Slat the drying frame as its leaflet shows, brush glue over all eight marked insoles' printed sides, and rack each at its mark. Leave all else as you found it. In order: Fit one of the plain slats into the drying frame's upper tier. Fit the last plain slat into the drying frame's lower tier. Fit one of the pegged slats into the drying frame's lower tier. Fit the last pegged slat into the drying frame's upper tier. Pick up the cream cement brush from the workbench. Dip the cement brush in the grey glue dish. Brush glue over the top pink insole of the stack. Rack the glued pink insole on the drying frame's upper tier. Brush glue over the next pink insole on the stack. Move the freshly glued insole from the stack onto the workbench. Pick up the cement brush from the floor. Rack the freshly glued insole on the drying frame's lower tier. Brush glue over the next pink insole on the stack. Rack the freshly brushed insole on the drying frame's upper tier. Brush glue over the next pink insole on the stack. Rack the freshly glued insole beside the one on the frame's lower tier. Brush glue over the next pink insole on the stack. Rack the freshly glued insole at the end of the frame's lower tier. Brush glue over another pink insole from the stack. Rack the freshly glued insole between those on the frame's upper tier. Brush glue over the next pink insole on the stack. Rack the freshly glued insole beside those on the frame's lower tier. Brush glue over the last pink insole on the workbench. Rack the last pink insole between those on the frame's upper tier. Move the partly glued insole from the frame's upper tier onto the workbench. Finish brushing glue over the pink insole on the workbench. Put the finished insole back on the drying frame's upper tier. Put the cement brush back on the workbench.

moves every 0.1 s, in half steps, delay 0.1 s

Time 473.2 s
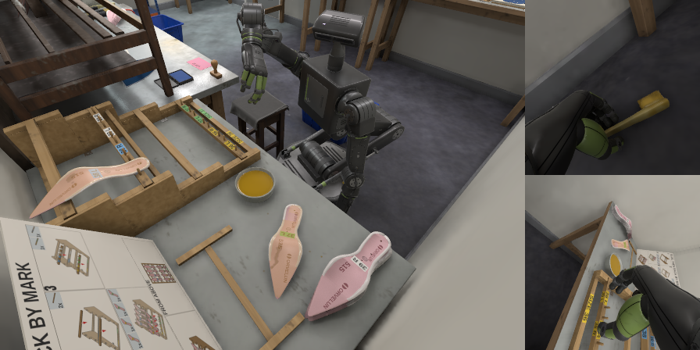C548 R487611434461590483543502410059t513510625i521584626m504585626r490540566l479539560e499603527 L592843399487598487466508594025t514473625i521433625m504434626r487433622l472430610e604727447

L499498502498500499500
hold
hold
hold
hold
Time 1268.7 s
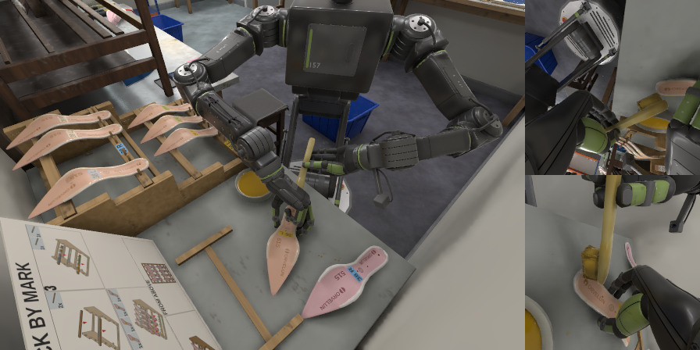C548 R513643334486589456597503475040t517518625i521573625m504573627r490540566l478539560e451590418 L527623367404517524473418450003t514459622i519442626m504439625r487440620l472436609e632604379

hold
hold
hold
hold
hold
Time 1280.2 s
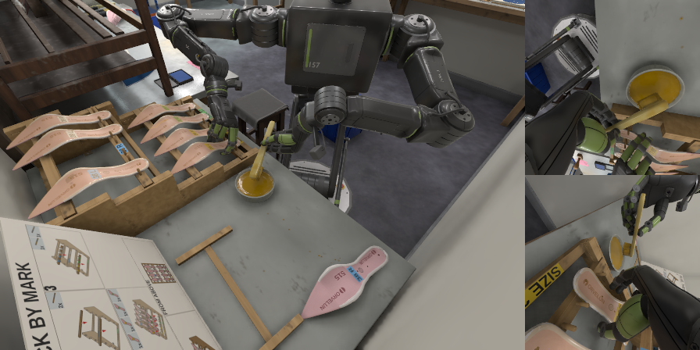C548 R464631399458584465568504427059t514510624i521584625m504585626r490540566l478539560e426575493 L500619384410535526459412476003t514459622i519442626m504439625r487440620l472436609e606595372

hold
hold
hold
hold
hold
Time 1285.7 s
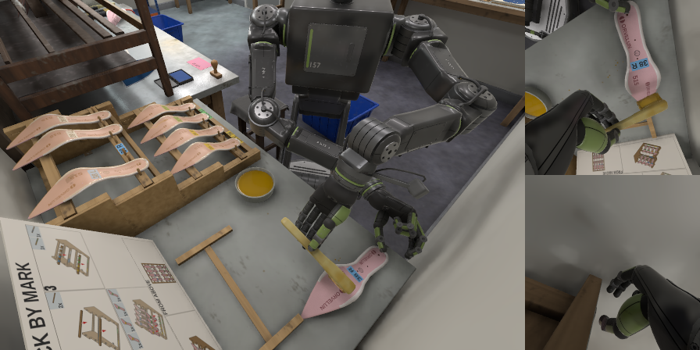C548 R573641316473523406595493471040t515520624i524574625m506574625r490540566l478539559e500611406 L521615307441538429490409460003t514459622i519442626m504439625r487440620l472436609e608582370

hold
R496498502
R494496500 L497496503
R496496502
hold
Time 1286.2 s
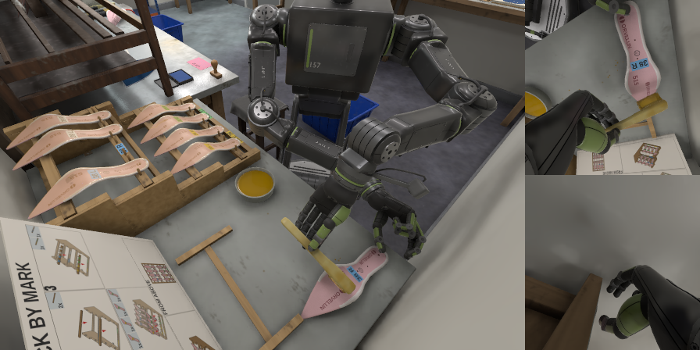C548 R573641316473523406595493471040t515520624i524574625m506574625r490540566l478539559e500610406 L521615307441538429490409460003t514459622i519442626m504439625r487440620l472436609e608581370

L497498503
hold
hold
hold
hold
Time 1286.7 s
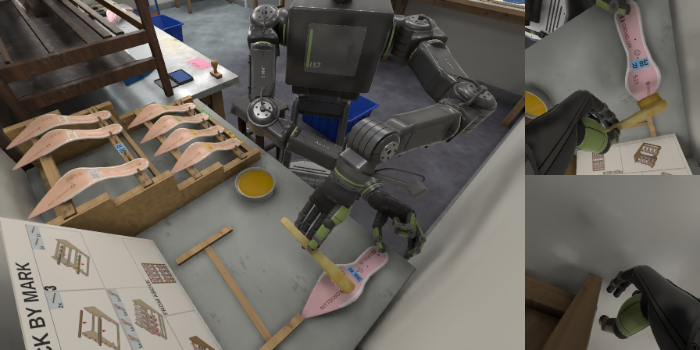C548 R573641316473523406595493471040t515520624i524574625m506574625r490540566l478539559e499610406 L521615307441538429490409460003t514459622i519442626m504439625r487440620l472436609e608581370

hold
hold
hold
hold
hold
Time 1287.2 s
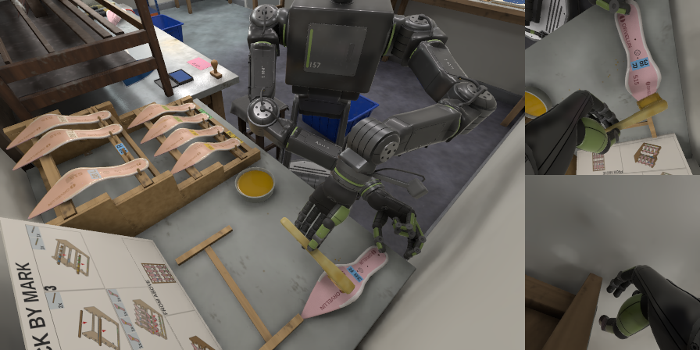C548 R573641316473523407595493471040t515520624i524574625m506574625r490540566l478539559e499611406 L521615307441538429490409460003t514459622i519442626m504439625r487440620l472436609e608582370

R499496504509498489500
R499496504520496480500
R499496504514496483500
hold
R500498503500500500500
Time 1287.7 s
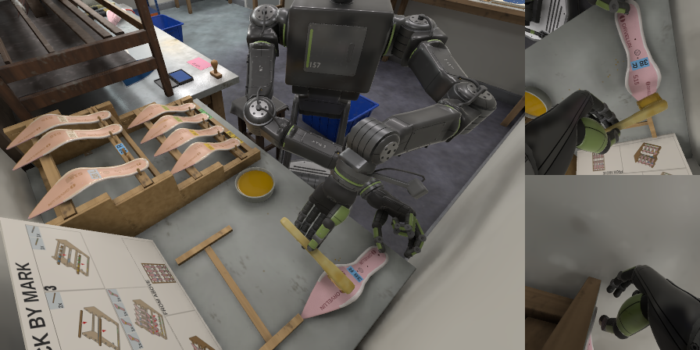C548 R573642316478534409595486472040t515520624i524574625m506574625r490540566l478539559e497610406 L521615307441538429490409460003t514459622i519442626m504439625r487440620l472436609e608582370

hold
hold
R497502503
R497508503
R499514502
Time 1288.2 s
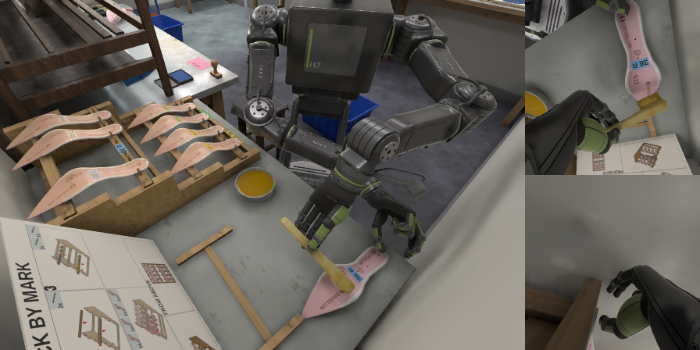C548 R573643316477534409595487472040t515520624i524574625m506574625r490540566l478539559e497610406 L521615307441538429490409460003t514459622i519442626m504439625r487440620l472436609e608581370

R499518502
hold
R499506502
Rt505498501
Rt506498501
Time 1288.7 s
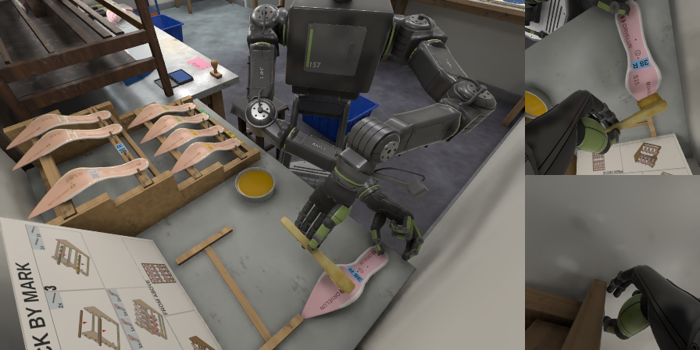C548 R573645316477533408595487472039t510520624i524574625m506574625r490540566l478539559e498612407 L521615307441538429490409460003t514459622i519442626m504439625r487440620l472436609e608582370

Rt507499501
Rt508499501
Rt509499501
Rt510498501
Rt511498501
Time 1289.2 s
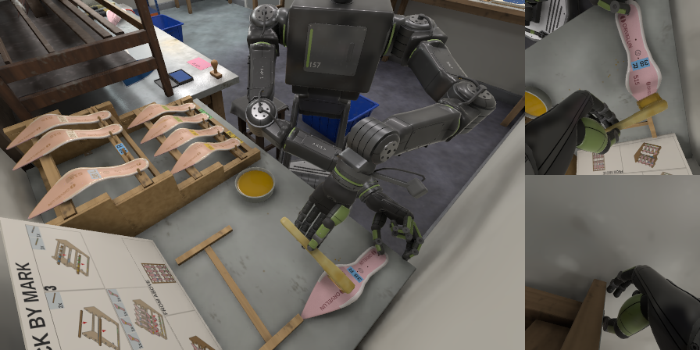C548 R573645316477533408595487472040t511520624i524574625m506574625r490540566l478539559e499612406 L521615307441538429490409460003t514459622i519442626m504439625r487440620l472436609e608582370

hold
R496504502t512498500
L502500507496500502500
Rt512498500 L505504518493500505500
Rt513498500 L513510530486500509500
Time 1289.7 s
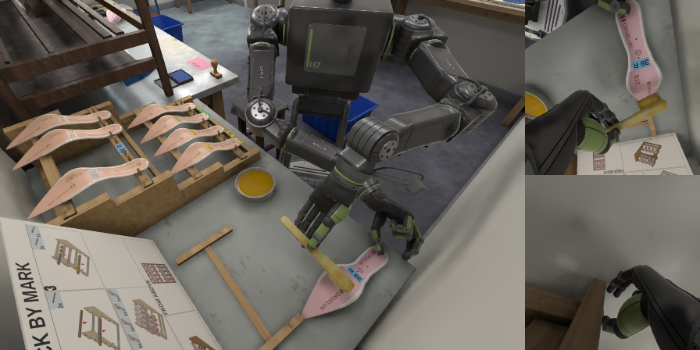C548 R573644316477533408595487472040t512520624i524574625m506574625r490540566l478539559e498612406 L521615308440535428491408463003t514459622i519442626m504439625r487440620l472436609e610583370

L518514543480500514500
Rt513498501 L522518551476500516500
Rt514498501 L519522554477502517500
L513530540483502514500
L504536520
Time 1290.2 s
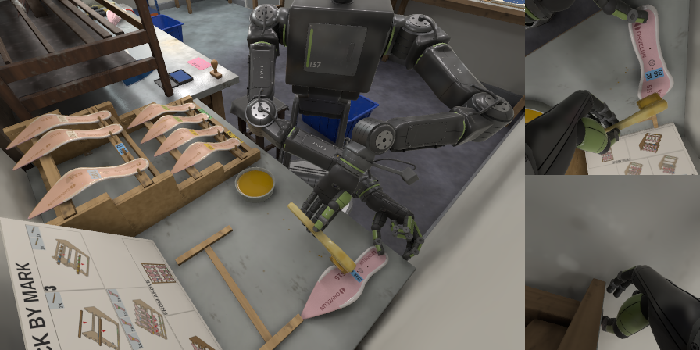C548 R573644316477533408595488472040t513520624i524574625m506574625r490540566l478539559e498612406 L526620320436511424505402481003t514459622i519442626m504439625r487440620l472436609e627592374

Rt514498500 L498538506
L495538503
Rt515498500 L505526491502500501500
L522508469503500505500
Rt515497500 L535496454505500507500m501501500r501505498l501500499
